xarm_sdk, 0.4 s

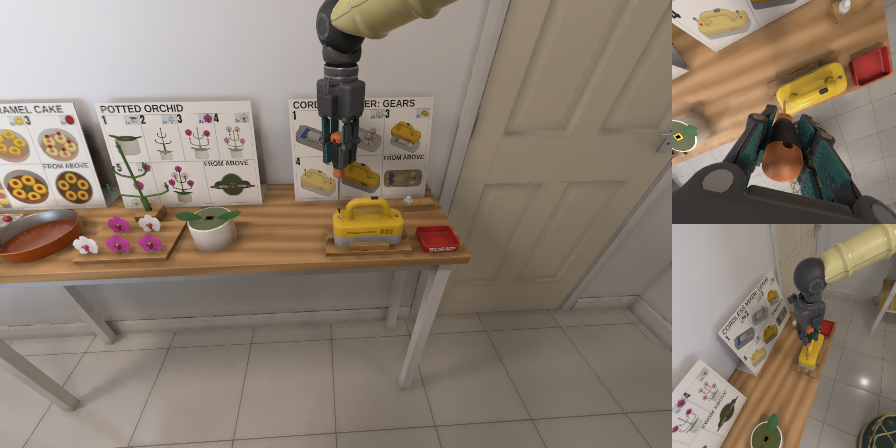R 719 96 250, 0 1 -100, -48 -88 -1, 30. Camera 136 13 514, 78 12 -61, 16 -99 0
arm.set_servo_cartesian([718.8, 96.4, 249.7, -179.7, 0.4, -28.6])
arm.set_gripper_position(227)

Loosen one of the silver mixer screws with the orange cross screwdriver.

arm.set_servo_cartesian([718.5, 94.9, 249.6, -179.8, 0.5, -84.5])
arm.set_gripper_position(160)
